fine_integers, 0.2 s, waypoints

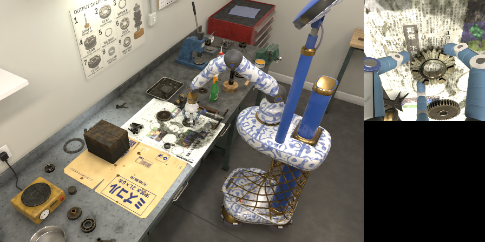R 487 181 17, 0 1 -100, 51 86 1, 72, tips 0 -36 145, 45 17 146, -45 17 146. Base. Camera -254 1386 1248, 42 -62 -66, -82 -57 1
48680,18137,1696,-8236,-30237,-203,7171,0,-3553,14456,4479,1724,14616,-4479,1739,14618,0,0,0

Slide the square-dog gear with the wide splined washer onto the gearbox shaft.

48673,18121,1748,-8242,-30231,-208,5234,0,-2877,14315,1134,687,13776,-1191,699,13692,7,-6,-1
